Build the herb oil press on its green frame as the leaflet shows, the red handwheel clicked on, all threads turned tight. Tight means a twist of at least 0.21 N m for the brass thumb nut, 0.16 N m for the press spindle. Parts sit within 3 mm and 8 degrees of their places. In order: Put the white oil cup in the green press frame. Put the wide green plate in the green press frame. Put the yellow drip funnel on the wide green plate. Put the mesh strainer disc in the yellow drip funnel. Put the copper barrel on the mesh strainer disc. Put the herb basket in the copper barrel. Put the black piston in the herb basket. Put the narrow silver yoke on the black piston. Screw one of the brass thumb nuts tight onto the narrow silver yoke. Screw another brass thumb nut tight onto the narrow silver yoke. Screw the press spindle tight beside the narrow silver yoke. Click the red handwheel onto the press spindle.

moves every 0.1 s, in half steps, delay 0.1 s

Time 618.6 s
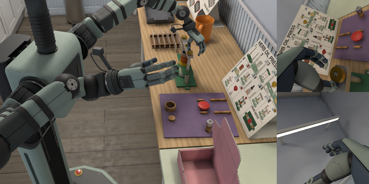C541 R516608401587490549541458419080t513490603i518589604m503590605r489590602e423621342 L571705562500600500418500558043t511492605i520435606m505435605r491466555e499628549

L495496466t502492500
L482496468t506492500
L468498475t510494500
L461498487t512500501
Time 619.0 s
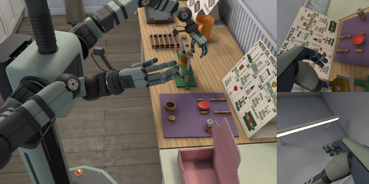C541 R517609400587490549541458419080t513490603i518589604m503590605r489590602e423622342 L571705556500600500419500558032t505480603i520435606m505435605r491466555e500623545

L462500507t510505501
L469500523t506507501
L481500535t500506500
L486502538t497504500i500502499m500501500
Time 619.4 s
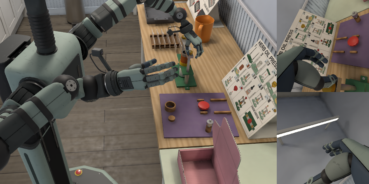C541 R516608400587490549541458419080t513490603i518589604m503590605r489590602e423621342 L564705558500600500418500558035t517483604i520435606m505435605r491466555e498621547

L492500524500496500500t495502500
L494498506500486500500t497500500i500501500
L498496496500452500500t498499500m500501500
L499496494500418500500
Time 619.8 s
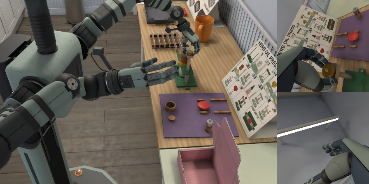C541 R516609401587490549541458419080t513490603i518589604m503590605r489590602e423622342 L563705563500600500413500550036t513485604i520437605m505436605r491466555e497618545

L496496495500402500500
L496498500502398501500
L497498501502398501500
L497500501500398500500
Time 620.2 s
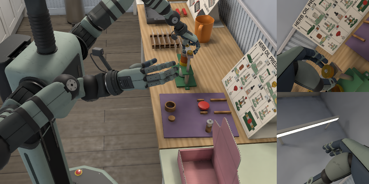C541 R516609400587490549541458419080t513490603i518589604m503590605r489590602e423621342 L563705563499600500402499479035t513484604i520437606m505437605r491466555e497608528

L498500499500398500500
L498500499502398501500
L498500499502396501500
L500500500500396500500
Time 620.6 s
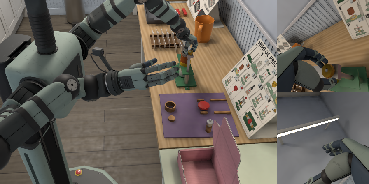C541 R516609400587490549541458419080t513490603i518589604m503590605r489590602e423621342 L563705563500600500443500418035t513484604i520437606m505437605r491466555e502611513

L500500500500398500500
L498500499500396500500
L498500499499396502500
L498500499499406502500
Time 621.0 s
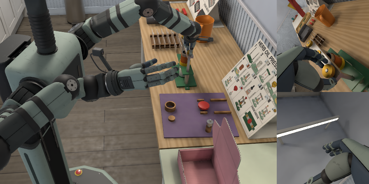C541 R516609400587490549541458419080t513490603i518589604m503590605r489590602e423621342 L563705563500600500517500402035t513484604i520437606m505437605r491466555e510625511

L497500498500442500500
L496500500500478500500
hold
hold
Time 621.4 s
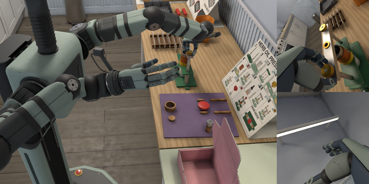C541 R516609400587490549541458419080t513490603i518589604m503590605r489590602e423621342 L563705563500600500551500414035t513484604i520437606m505437605r491466555e513633512

hold
hold
L499500502
L498500503
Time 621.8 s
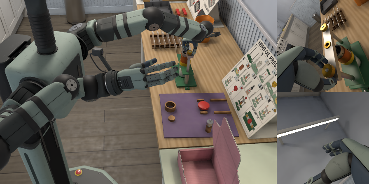C541 R516609400587490549541458419080t513490603i518589604m503590605r489590602e423621342 L563705562500600500551500414035t513484604i520437606m505437605r491466555e513634512

hold
hold
hold
hold
hold
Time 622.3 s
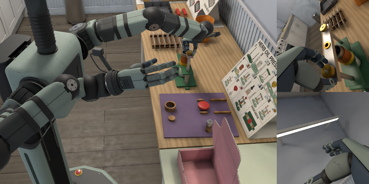C541 R516609400587490549541458419080t513490603i518589604m503590605r489590602e423621342 L563705563500600500551500414035t513484604i520437606m505437605r491466555e513634512

L498498499t500499500i500502500m500501500
Lt500495500i500506500m500505500
Lt500492500m500508500
Lt500494500i500506500m500505500
Li500506500m500505500
Lt500494499i499504499m500504499
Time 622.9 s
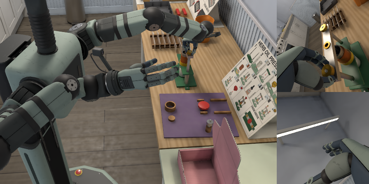C541 R516609400587490549541458419080t513490603i518589604m503590605r489590602e423621342 L563705563500600500551500414023t513479604i520443606m505443605r491466555e513634512

Lt502476492i498512496m500512495r500500498
Lt504468486i498516494m499516493
L496498500500504500500m499515493r500500497
L496498500500526500500t503469486i498516494m499517493
L494498501500550500500t503471487i497515495m500516493r500500498
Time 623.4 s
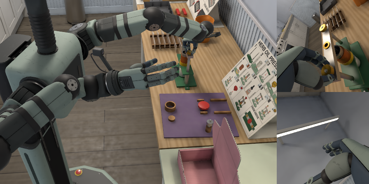C541 R516609400587490549541458419080t513490603i518589604m503590605r489590602e423621342 L564705563500600500548500412018t514476604i521446605m504444605r491466553e512631511

L494498501500562500500t502473489i497513496m500515494r500500498e478444486
L494498501500564500500t501472488i497514495r500500498
L496498502500566500500r500500498
L496498502500566500500t499473488r500499498
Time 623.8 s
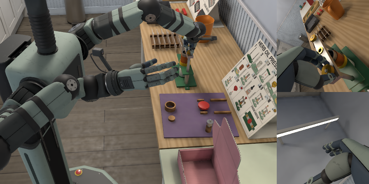C541 R516609400587490549541458419080t513490603i518589604m503590605r489590602e423621342 L563705563499600500504500400018t516476604i520446605m504446605r491466550e507619509

L496498502500564500500t498476490i498512496m501512495r500499498
L496498502500564500500t497478491i498511496m501511495r500499498
L496498502500564500500t497479493m501510496r500499498
L496498502500566500500t496480493i499510497
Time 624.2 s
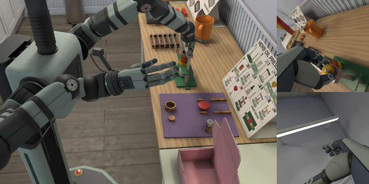C541 R516609400587490549541458419080t513490603i518589604m503590605r489590602e423621342 L563705563499600501457500410018t515476604i520446605m504445605r491465548e502612512

L496498502500566500500r500499499
L496498502500566500500
L498498503500566500500
L498498503498564499500t498478492i498510497m500512495
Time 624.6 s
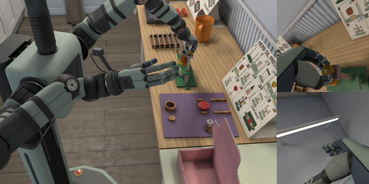C541 R516609400587490549541458419080t513490603i518589604m503590605r489590602e423622342 L563705563499600501420500440018t514477604i521446605m505445605r491464547e499608521

L498498503498564499500
L498498503500566500500
L498498503500566500500t498477491i498511496
L498498503500566500500
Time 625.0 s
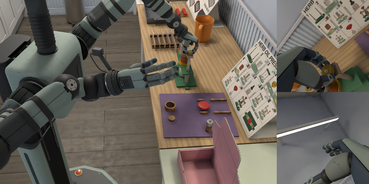C541 R516609400587490549541458419080t513490603i518589604m503590605r489590602e423622342 L563705563499600500401499484018t515476604i520446605m504445605r491464547e497610532

L498498503500568500500
L498498503500568500500t495476490
L498498503500566500500t493475490i498512496m501511495
L499498502500566500500i498513496
